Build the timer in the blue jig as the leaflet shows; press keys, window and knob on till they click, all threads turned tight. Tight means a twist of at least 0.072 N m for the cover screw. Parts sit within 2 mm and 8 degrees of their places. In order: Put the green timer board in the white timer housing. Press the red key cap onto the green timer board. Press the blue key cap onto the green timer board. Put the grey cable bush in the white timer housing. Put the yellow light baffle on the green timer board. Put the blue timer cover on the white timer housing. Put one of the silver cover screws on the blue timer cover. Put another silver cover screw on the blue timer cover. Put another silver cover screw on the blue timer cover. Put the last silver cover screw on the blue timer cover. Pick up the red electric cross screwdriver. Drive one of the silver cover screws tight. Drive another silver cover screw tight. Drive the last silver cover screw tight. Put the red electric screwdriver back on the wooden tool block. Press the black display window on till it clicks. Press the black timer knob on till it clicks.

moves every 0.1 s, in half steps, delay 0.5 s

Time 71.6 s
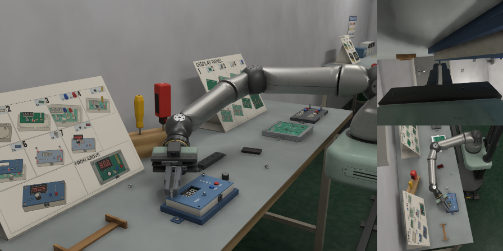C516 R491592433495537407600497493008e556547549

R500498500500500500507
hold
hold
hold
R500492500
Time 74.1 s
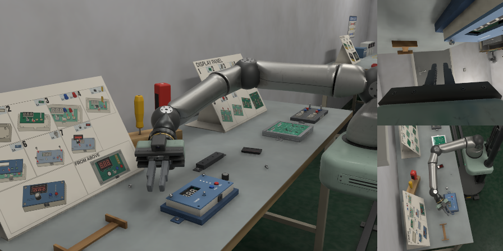C516 R483584422496538408600495493015e549540538

R495498509508500501500
R489498520520500499500
R483498533536498499500
R474500546548498499511
R468500559558500497500
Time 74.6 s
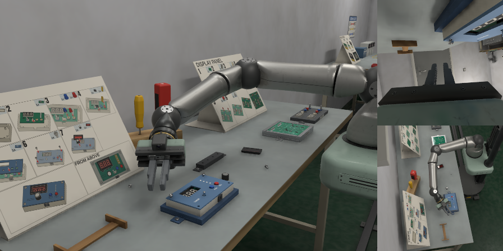C516 R484584422495538408600495493015e549540539

R465504566564500499500
R463510566564498499500e497440413
R462516568564498497500
R462522570566498496500
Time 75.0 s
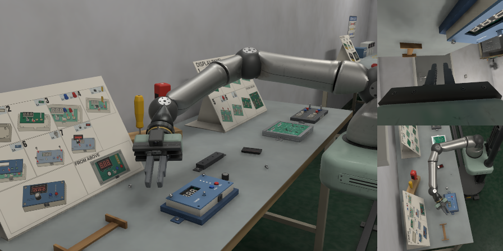C516 R481583427496552415600496493015e548529535

R465524566564498499500
R467528562563498499500
R470530555556498498500
R479522537542498498500
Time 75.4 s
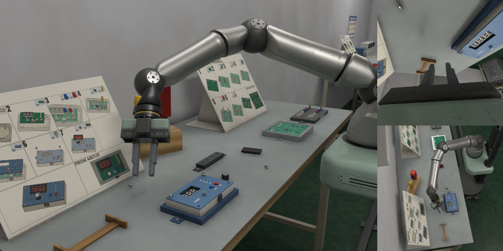C516 R474584440498584446600498493026e548509519

R487518524528498498500
R496512513516500500500
hold
R500500500
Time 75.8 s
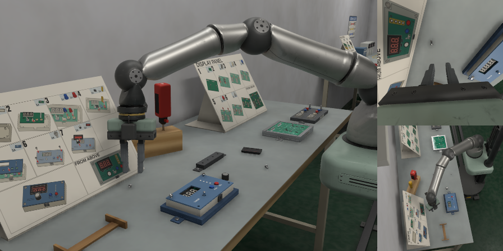C516 R466589455500600491600500493026e546510498

hold
R500504500
R500510502
R500518502
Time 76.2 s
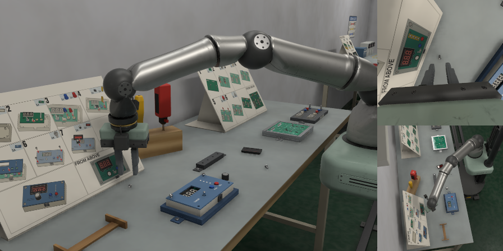C516 R462593461501599514600500494026e544517488

R498530502500502500500
R498536502
R500534502500502500500
R500528502
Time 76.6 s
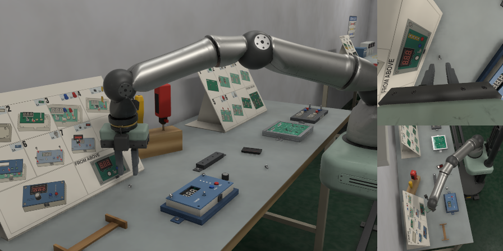C516 R462593461501599514600500494026e544517487

R500520502
R500510500
hold
hold
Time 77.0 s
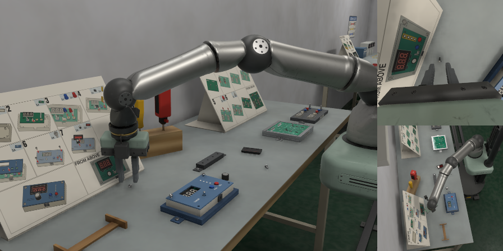C516 R462599462501599514600500493026e543520487

R500500500
hold
R500500500500500500474
hold
